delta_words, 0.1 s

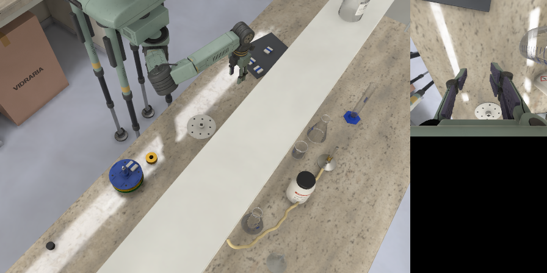R 165 1209 1054, -1 100 0, 68 1 -73, 48. Base. Camera 2219, 2 86 52, 100 -2 0

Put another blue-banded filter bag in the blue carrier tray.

R right 41 away 41 cw 2 B500500500
